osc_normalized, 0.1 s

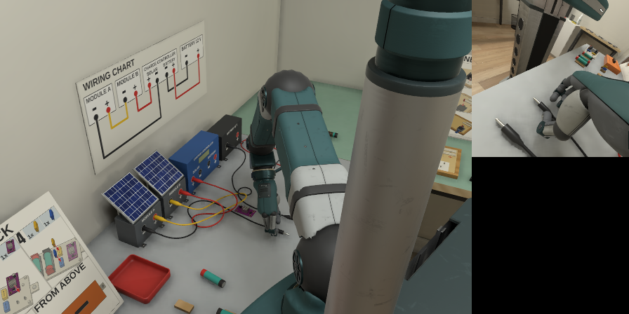R 397 -286 11, -23 -15 -96, -55 83 0, 14, tips 17 27 107, 18 67 108, 7 44 74. Base. Camera -156 405 811, 60 -58 -54, -70 -72 0

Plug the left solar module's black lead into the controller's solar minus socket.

[-0.005, 0.003, -0.025, 0.000, 0.000, 0.000, 0.71, 0.000, 0.000, 0.000, 0.000, 0.000, 0.000, 0.000, 0.000, 0.000, 0.000, 0.000, 0.000]
